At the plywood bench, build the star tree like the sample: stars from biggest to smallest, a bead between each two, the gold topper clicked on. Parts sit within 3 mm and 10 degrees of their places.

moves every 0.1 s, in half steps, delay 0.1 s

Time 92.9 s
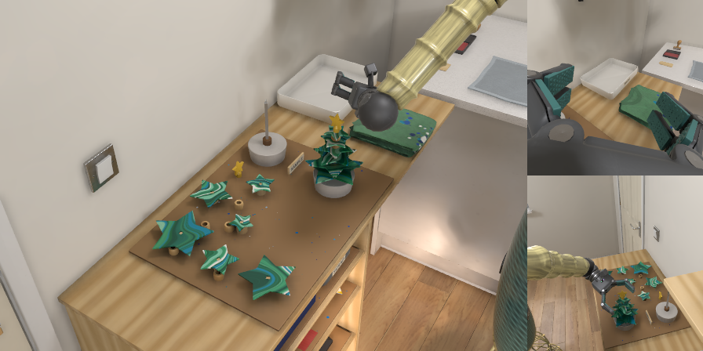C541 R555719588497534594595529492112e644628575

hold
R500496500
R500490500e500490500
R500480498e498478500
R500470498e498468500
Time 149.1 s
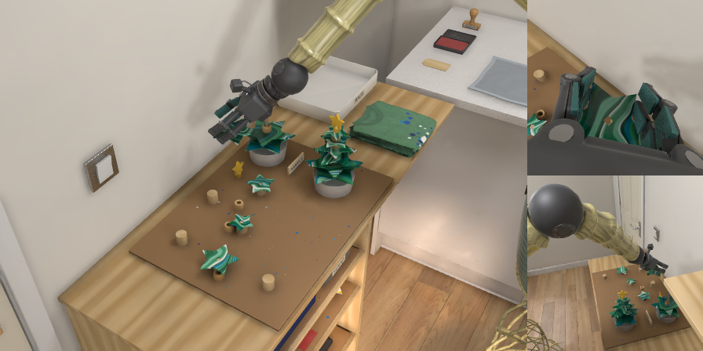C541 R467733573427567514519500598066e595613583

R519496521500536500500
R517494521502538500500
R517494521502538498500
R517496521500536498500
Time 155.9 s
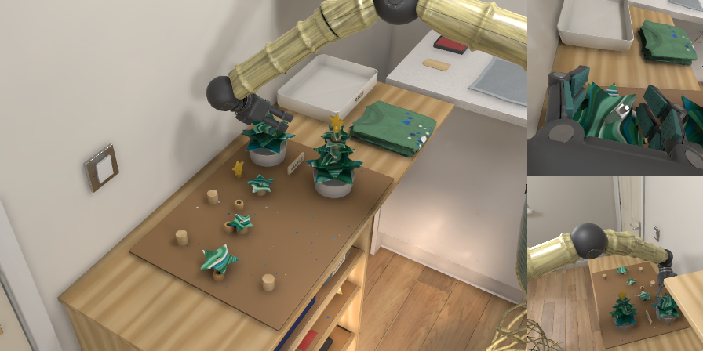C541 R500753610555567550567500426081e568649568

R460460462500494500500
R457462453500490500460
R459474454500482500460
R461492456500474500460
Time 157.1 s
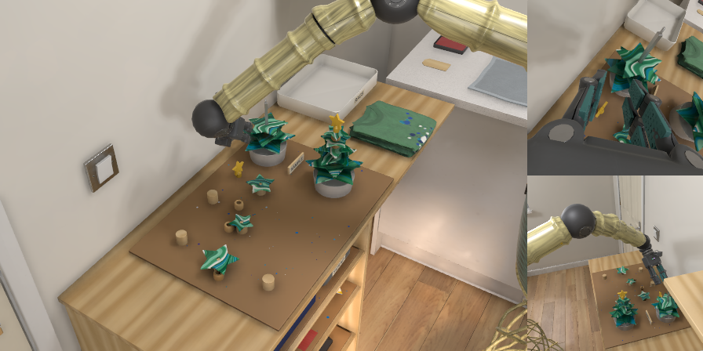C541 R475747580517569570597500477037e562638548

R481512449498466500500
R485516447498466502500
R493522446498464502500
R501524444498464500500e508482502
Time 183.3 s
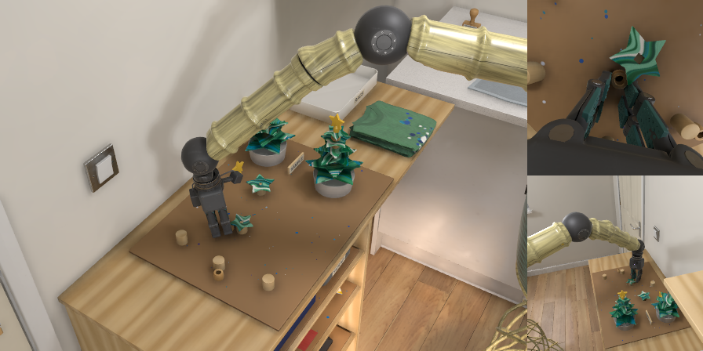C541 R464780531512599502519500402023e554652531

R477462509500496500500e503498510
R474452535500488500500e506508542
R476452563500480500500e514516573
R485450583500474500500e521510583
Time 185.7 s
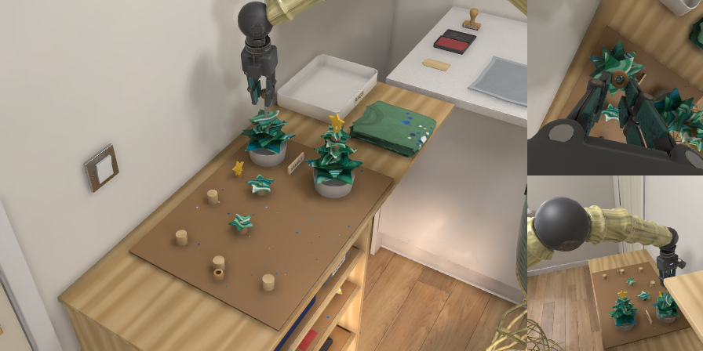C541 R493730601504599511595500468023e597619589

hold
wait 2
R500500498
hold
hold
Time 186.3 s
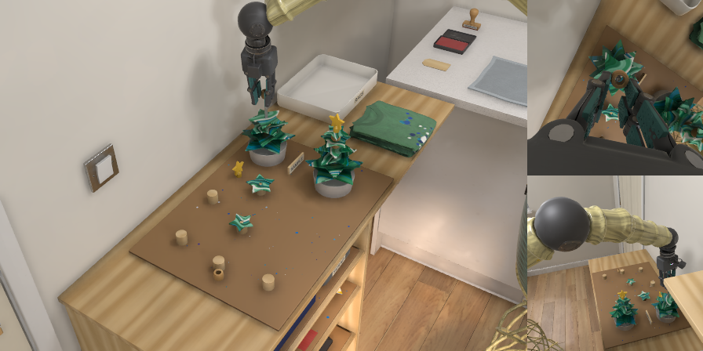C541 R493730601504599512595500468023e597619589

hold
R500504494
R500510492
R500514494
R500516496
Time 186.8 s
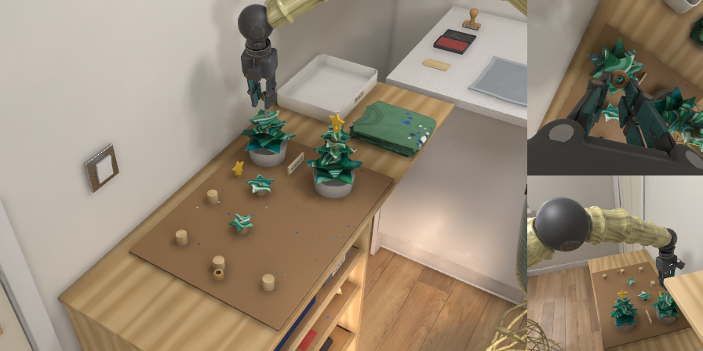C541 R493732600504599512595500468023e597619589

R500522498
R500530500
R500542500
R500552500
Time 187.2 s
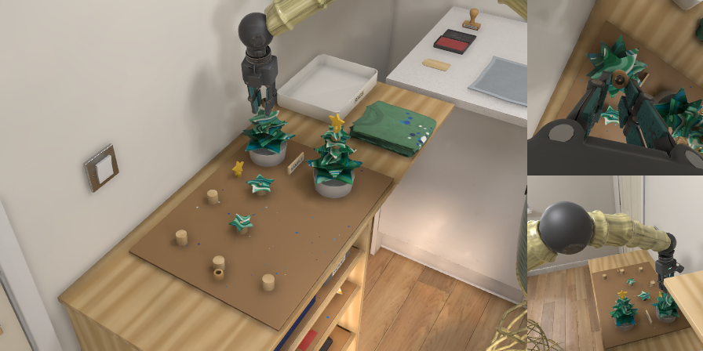C541 R493738600504599512595500468023e595621589

R500544498
R500528498500500500510
R500510500500500500509
hold
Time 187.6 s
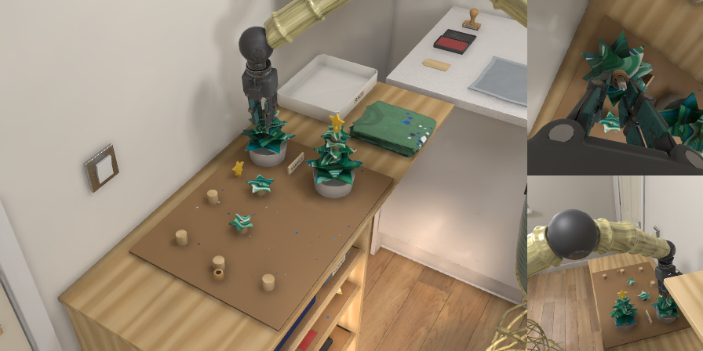C541 R493746600504599511595500468028e593626589

hold
hold
hold
R495480486
R492462469
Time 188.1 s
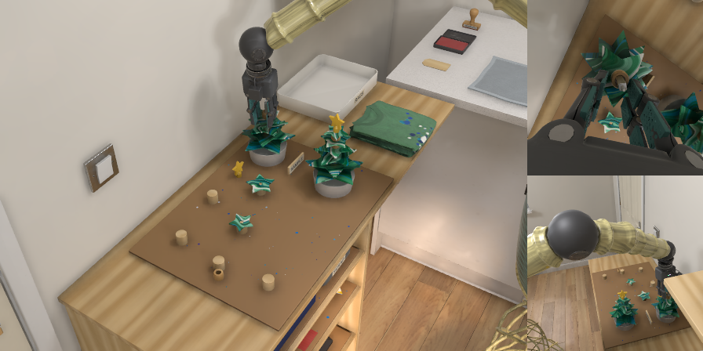C541 R493746599504599511595500468032e593627589

R487462449504502498500
R484476437510504497532
R488502439518506495500
R495524450525510491500
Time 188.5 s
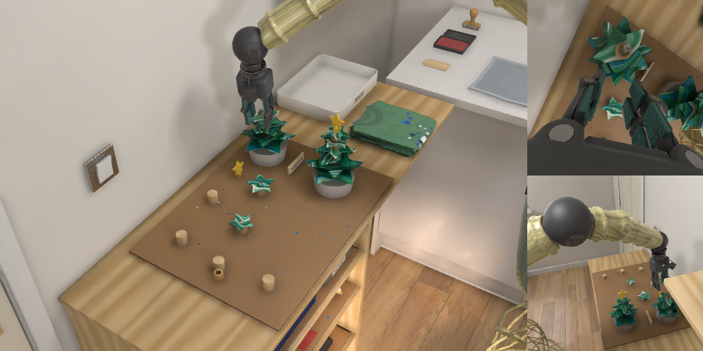C541 R490739588506598517594500466049e590621583

R499534454529512488500
R501538454533512486500
R501540452533512486500e430520392
R501540452533512486500
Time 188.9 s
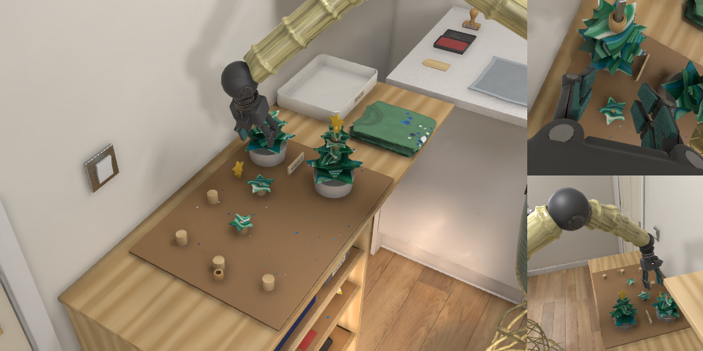C541 R490747578517591537591500457064e577621564

R501540454531512484500
R502540458529512484500
R504544470525510487500e460568460
R505550480519506489500e473570488
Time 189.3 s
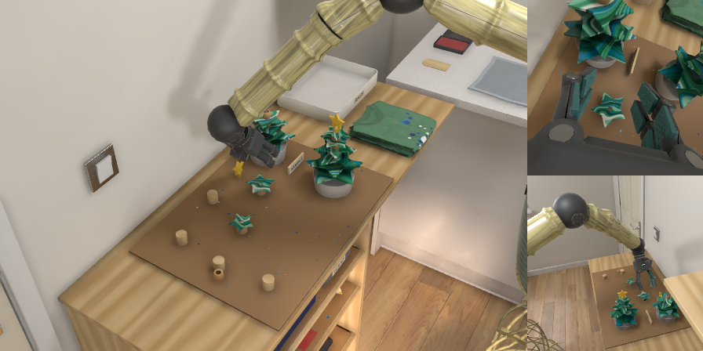C541 R490756569531578553586500449064e563631543

R508548494510504493500e484560507
R508538502e495542522
R506520504e501520520
Re501506510
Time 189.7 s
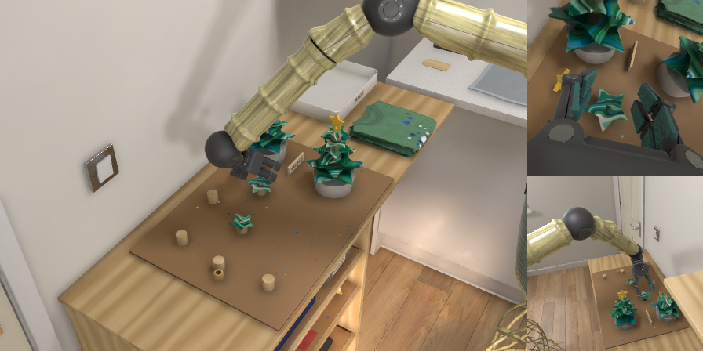C541 R491765568536573558585500447064e560643544

hold
hold
hold
hold
R502498502
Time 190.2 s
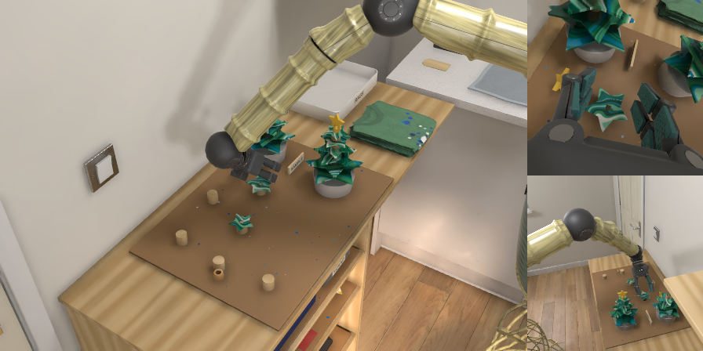C541 R491765568536573558585500447064e560644546

hold
hold
hold
R504516506
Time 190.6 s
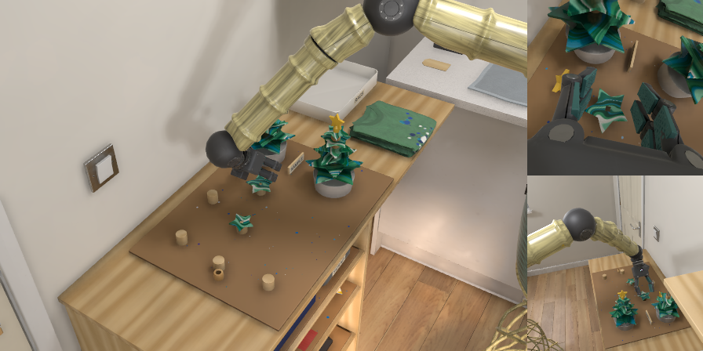C541 R491765568536573558585500447064e560644546

R507530510
R507534512
R505528510
R504520504
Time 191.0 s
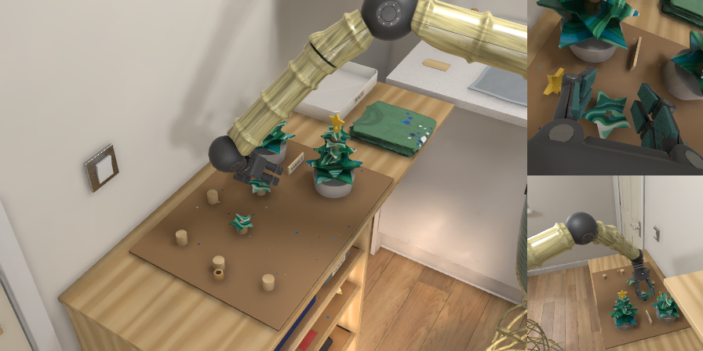C541 R493771571536573558585500447064e560647547

R502512502
hold
R500502500
R500500500502498500477
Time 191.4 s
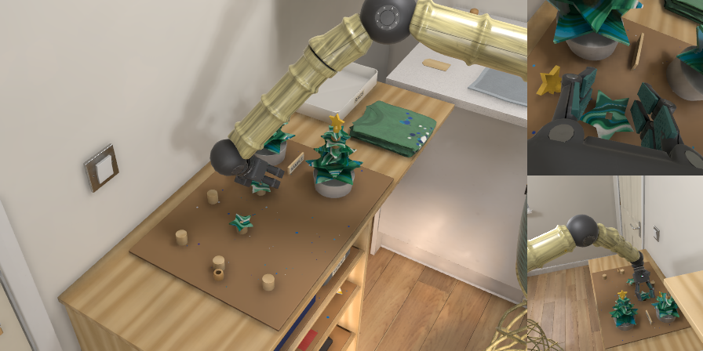C541 R493774571536573558585500447064e559649547

hold
R500498500500500500500
hold
hold
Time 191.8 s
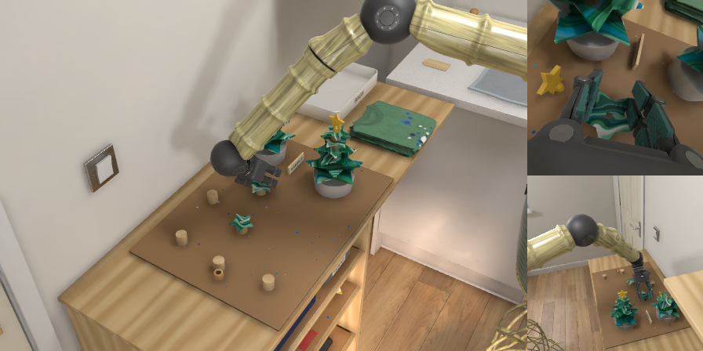C541 R493774571536573558585500448047e559649547

R502500498500500500494
hold
hold
hold
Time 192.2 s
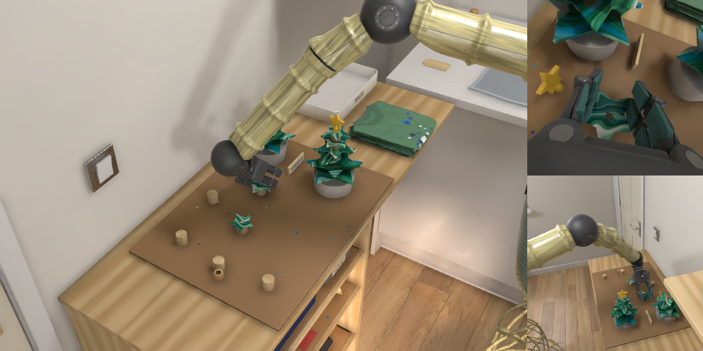C541 R493774571536573558585500448047e559649547

R496478496500498500500
R492456494500494500500
R492444498500486500500
R498446506500478500500
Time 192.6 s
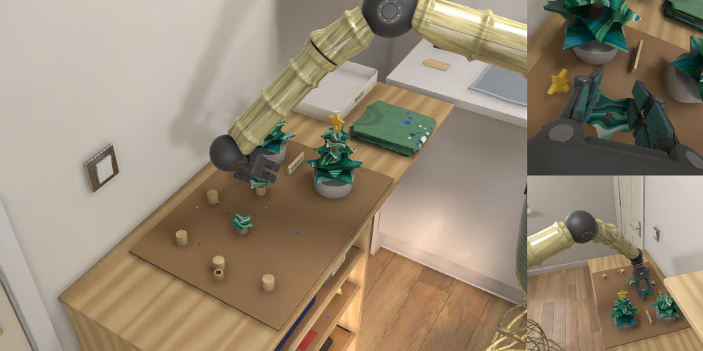C541 R492768570534573559587500451047e560645547

R497446516500472500500
R499444522500466500500
R499440522500464500500
R499438520500466500500
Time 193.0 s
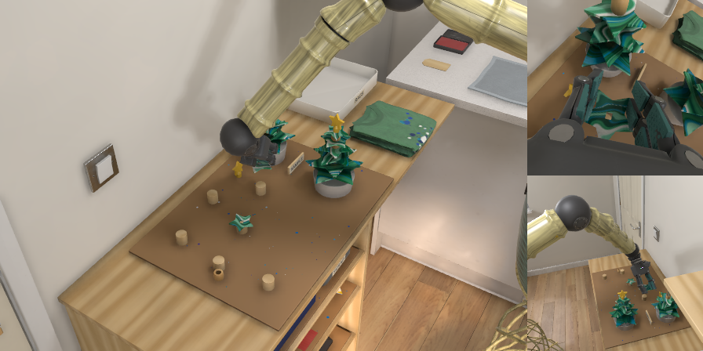C541 R491756574519573566596500472047e564632548

R497440520500466498500
R497442520500464498500
R497444520500464500500
R499446520500464500500
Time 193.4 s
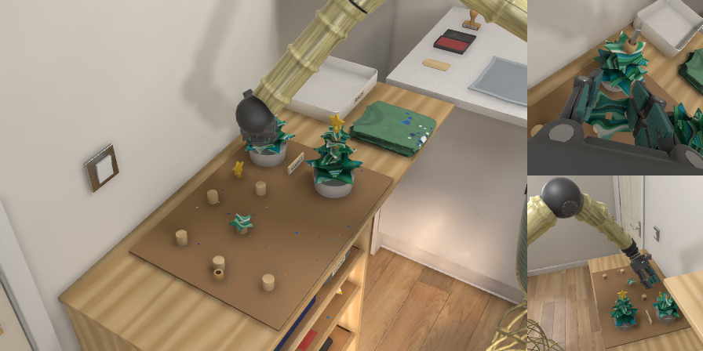C541 R491743578501573568600500499047e572617550

R499450520500464500500e541444514
R497456520498464500500e541450516
R497462520498466500500e541458522
R499468520500466500500e541464526
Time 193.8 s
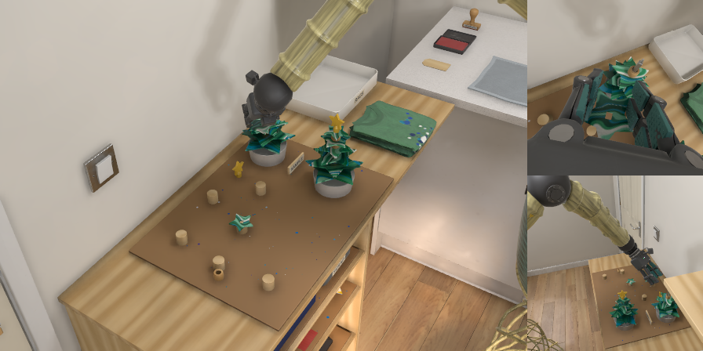C541 R490732583482573566596500526047e581604554

R499474522500464500500
R499480520500464500500
R497484520500464500500
R499490518500464500500
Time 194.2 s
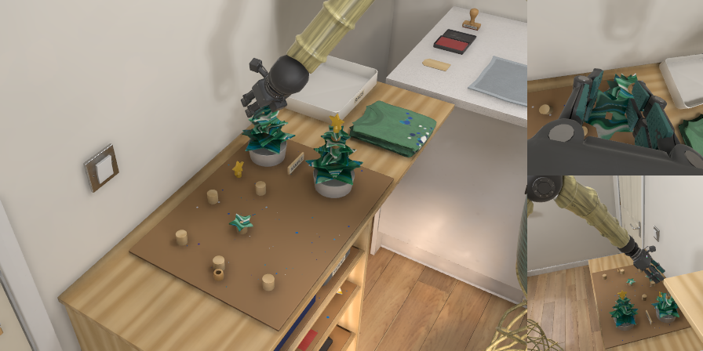C541 R490727587465573559586500551047e590598560

R497494518500464500500
R499496518500464500500
R499498520500464500500
R499500518498464500500
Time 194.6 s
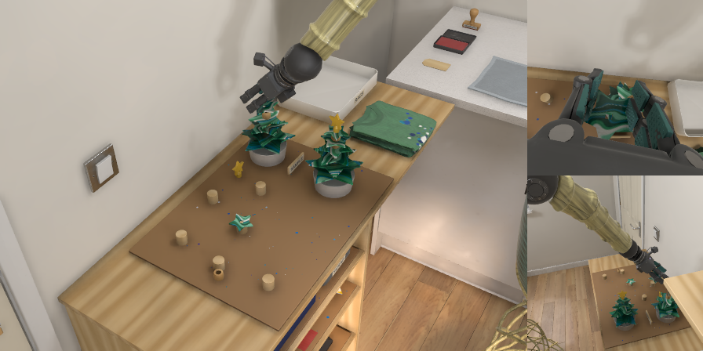C541 R489726591451573547569500573047e598595568

R499500518498464500500e535504546
R499500520500464500500e534506544
R499500518500464500500e533510546
R499500518500464500500e534512544
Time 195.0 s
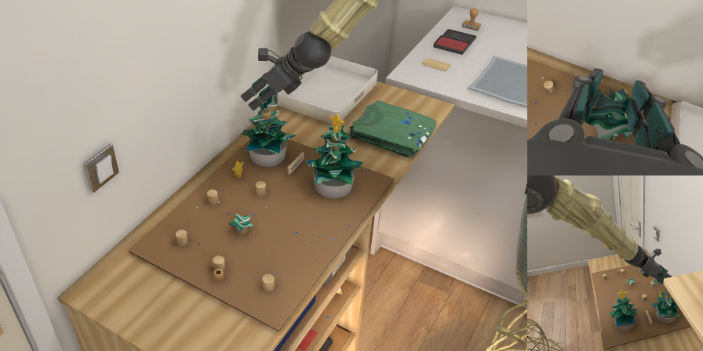C541 R489726595440573532546500589047e605596578

R499498520500464500500e532512540
R499498518498464500500e526512536
R499498516498464500500e522512531
R499500518500464500500e516514527
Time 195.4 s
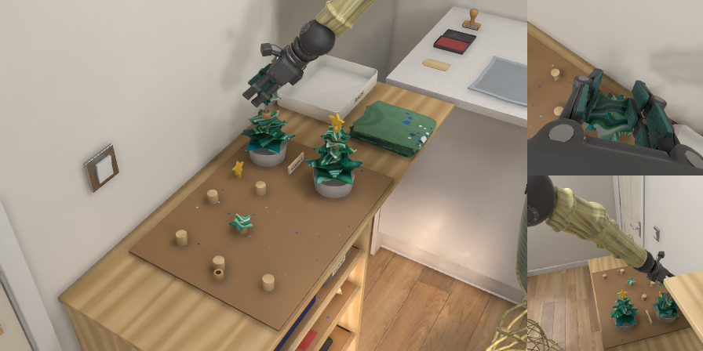C541 R489726600433573511517500599047e613599588

R499500516500466500500e513514521
R499500516500470500500e509514519
R501510512500474500500e505520520
R499518510500480500500e501524522
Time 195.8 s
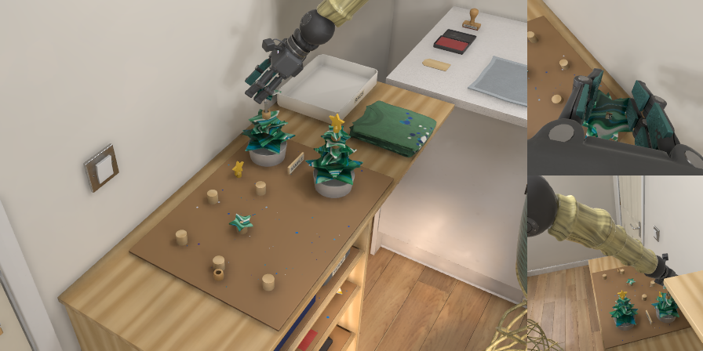C541 R489726603432573498496500600047e614601591

R500524506500488500500e499526522
R500524502e499524518
R500516498e499516512
Re500504504
